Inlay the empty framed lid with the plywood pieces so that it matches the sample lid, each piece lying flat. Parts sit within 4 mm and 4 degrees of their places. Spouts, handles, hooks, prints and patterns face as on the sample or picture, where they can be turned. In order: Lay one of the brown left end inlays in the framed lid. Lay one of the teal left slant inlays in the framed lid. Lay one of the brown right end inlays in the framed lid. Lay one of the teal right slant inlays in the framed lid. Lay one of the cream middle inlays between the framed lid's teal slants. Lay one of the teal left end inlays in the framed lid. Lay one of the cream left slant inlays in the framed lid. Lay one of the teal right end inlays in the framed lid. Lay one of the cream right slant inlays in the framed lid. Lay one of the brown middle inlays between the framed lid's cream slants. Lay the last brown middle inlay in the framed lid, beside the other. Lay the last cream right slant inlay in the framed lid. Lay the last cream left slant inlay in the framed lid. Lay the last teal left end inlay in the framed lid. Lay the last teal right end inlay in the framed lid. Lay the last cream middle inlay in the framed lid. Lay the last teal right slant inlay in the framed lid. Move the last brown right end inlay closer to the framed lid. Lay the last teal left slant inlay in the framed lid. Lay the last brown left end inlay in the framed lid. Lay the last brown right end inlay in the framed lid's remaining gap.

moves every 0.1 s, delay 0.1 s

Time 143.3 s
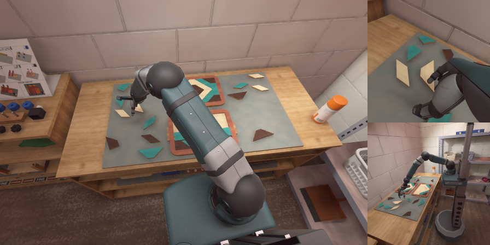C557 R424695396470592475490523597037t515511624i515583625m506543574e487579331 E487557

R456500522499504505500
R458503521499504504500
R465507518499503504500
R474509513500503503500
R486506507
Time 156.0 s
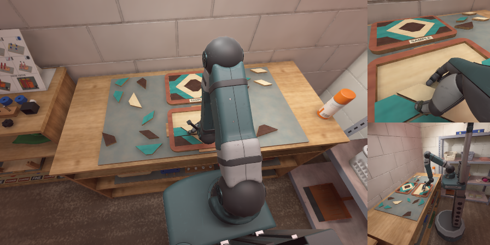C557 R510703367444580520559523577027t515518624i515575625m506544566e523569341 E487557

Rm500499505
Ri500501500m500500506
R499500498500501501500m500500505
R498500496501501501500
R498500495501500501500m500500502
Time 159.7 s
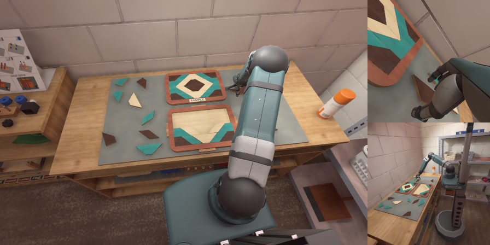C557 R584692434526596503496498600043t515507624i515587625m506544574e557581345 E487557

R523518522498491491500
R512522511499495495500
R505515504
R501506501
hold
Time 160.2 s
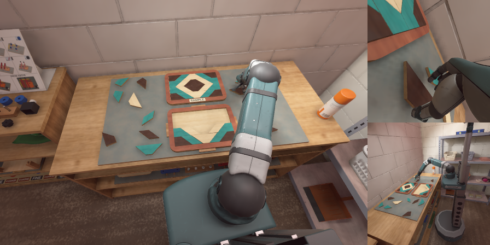C557 R593701442537593503485502599043t515507624i515587625m506544574e560594348 E487557

hold
hold
hold
R499506501
R499513501
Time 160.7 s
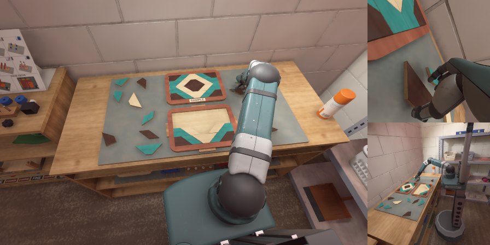C557 R593701442537593504485502599043t515507624i515587625m506544574e560594348 E487557

R499515500
R500512500
R500506500
hold
hold
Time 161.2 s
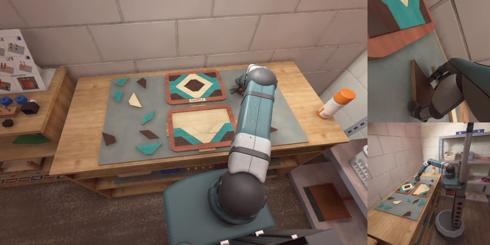C557 R592706443537593504485501599043t515507624i515586625m506544574e560598349 E487557

R500501500500500500500
Rt500504500i500495500
hold
Rt500504500i500495500
Rt500504500i500495500
R501501499t500504500i501495500
Ri501495500
Rt500499500i501498500
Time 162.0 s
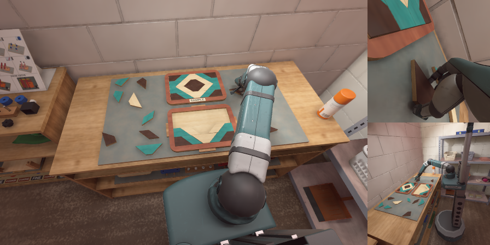C557 R592706443537593504485501599036t515512624i514583625m506544574e560598349 E487557

Rt500504500i501493500m500500499
Rt500508499i501489499m500500497
Rt501510499i502488499
R501501499499501501500t501510499i502488499m500500497
R502500500499506505500i502487499m500500497
R502500500499511509500i501487499m500500497
R503500500499514511500m500500497
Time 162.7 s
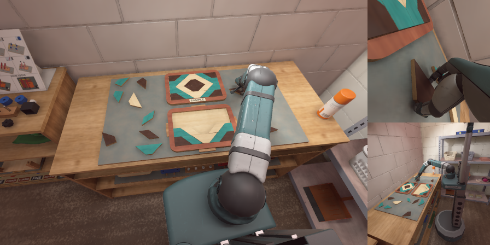C557 R592706443534594503489501599032t515515624i515581625m506544570e560599349 E487557

R504500500499514512500m500500497
R504500500500515511500
R503500500501515511500t500508499i500490499m500500497
R503500500502515510500i500491499m500500497
R503500500502515510500t501507499
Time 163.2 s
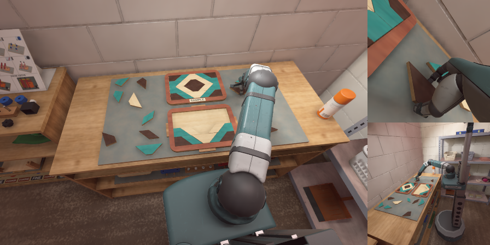C557 R593706443513599496515502599032t515515624i515580625m506544566e562600349 E487557

R503500499503515510500i501492499m500501498
R503500499503515510500
R502500499504515510500i501493500
R502500499504515510500t501509500i501492500
R502500499505515509500t501509499
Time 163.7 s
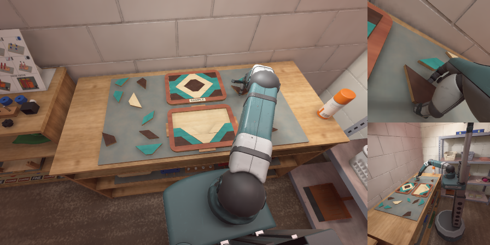C557 R593706442492600502545502589033t515514624i515580625m506545563e563600348 E487557

R502501499506515509500i500490499
R501501498506515509500
R501499498506513508500t502509499i500491499
R501490498504508505500
R501479499t503508499
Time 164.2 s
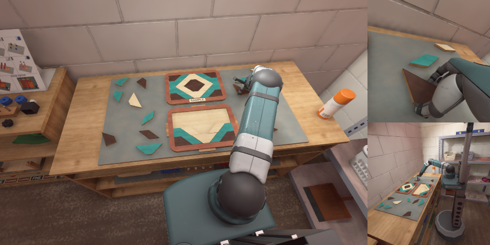C557 R593706442479596517566502575033t514514624i515580625m506545563e564597347 E487557

R500467500
R498460498t501507500i501492500
R487464486498497499500
R475475473496493498500
R467484466495491497500i500493499
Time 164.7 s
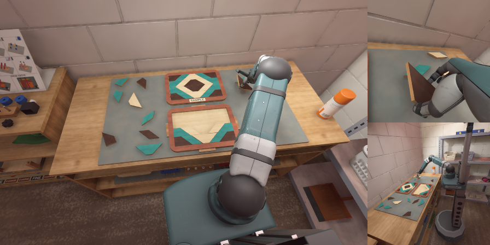C557 R591690440478596516565502576033t516514624i515580626m506545563e562583343 E487557

R464490464495490497500
R463494463495489497500t499507499m500500501
R463496462494489497500i501494499
R462498462494489497500
R462499463495488497500t500508499
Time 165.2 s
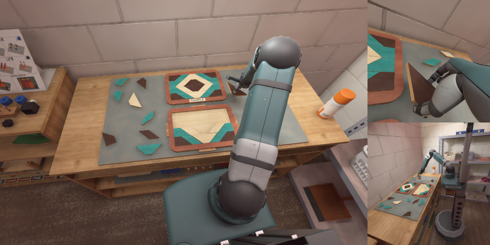C557 R573684419483598505551505586033t515514624i514580625m506545564e554564336 E487557

R462499462495488497500t500509499i501492499
R462500462495488497500t501510499i501490499
R462501462495487497500m500500499
R462502462495486497500
R462503463495486497500t500509499
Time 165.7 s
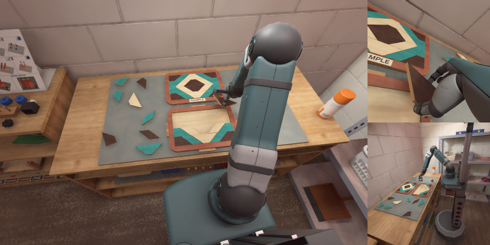C557 R554684398489599493531510595033t515514624i515580625m506545564e546554329 E487557

R462504462496485497500
R462505462496485497500
R462507463496485497500
R464512465496484497500
R468518469497486497500
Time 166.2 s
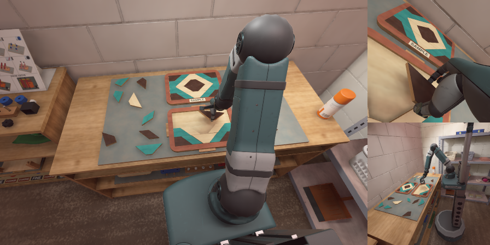C557 R535686377499599484505516599033t515514624i515580625m506545563e536548324 E487557

R480524481498492499500
R492526494499497500500
R498517500
hold
R499499500
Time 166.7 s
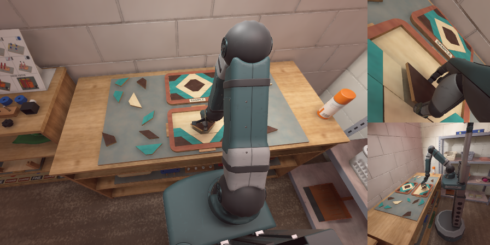C558 R526697368504598481492519598033t515514624i515580625m506545563e531554330 E487557

hold
hold
hold
R499507500500501501500
R499513500499502501500
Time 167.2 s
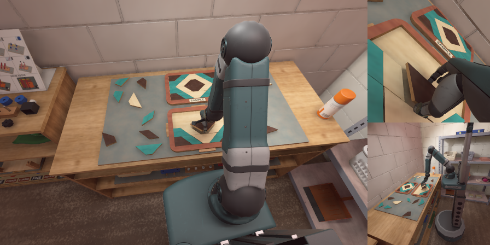C557 R526698369504598482492519598033t515514624i515580625m506545563e531555332 E487557

R500514500499502501500
R500510500
R500505500
hold
hold
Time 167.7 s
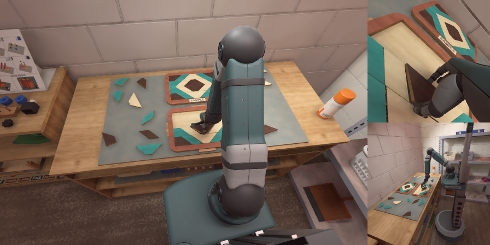C557 R526703369502598481494519598033t515514624i515580625m506545563e531559335 E487557

hold
Rt500504500i500496500
Rt501500500i500499500
Rt500498500i500502500
Rt500496500i500504500
Rt499494500i500506500m500499503
Rm500500506
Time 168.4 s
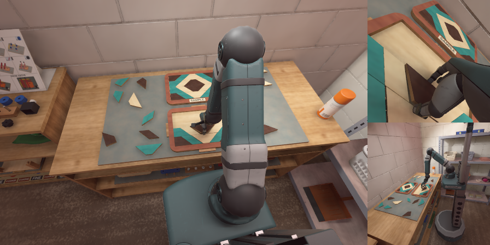C557 R526703369502598481494519598036t516512624i515582625m506545563e531559335 E487557

Rt500497500i500502500m500500506
Rm500500506
R500500499m500499505
R500500497m500499505
R500500495
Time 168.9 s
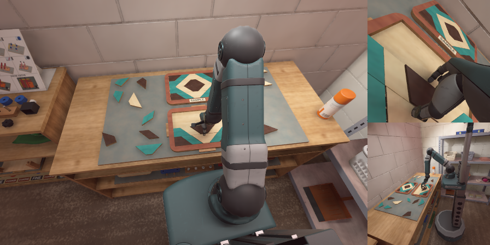C557 R526703368502598481494519598042t515507624i515586625m506544572e531559335 E487557

R501500495
R501500496
hold
hold
hold
